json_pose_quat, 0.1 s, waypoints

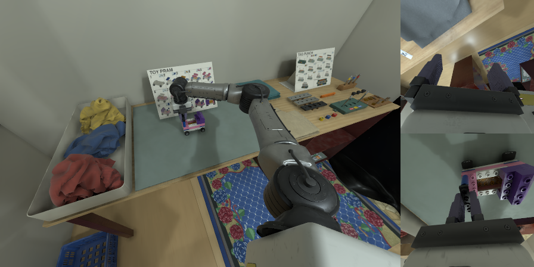R 488 -572 122, 1 -1 -100, -78 -63 0, 15. L 366 446 307, 0 0 -100, 0 -100 0, 94. Head -69 47. Camera 189 -74 599, 25 -63 -73, -93 -36 0
{"right": {"position": [0.488, -0.572, 0.122], "rotation": [0.002, 0.902, -0.433, 0.005], "gripper": 0.015}, "left": {"position": [0.366, 0.446, 0.307], "rotation": [0.000, 1.000, 0.000, 0.000], "gripper": 0.094}, "head": [-1.198, 0.821]}

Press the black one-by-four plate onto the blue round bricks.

{"right": {"position": [0.489, -0.572, 0.116], "rotation": [0.002, 0.900, -0.436, 0.005], "gripper": 0.007}, "left": {"position": [0.365, 0.447, 0.307], "rotation": [0.000, 1.000, 0.004, 0.000]}, "head": [-1.192, 0.821]}
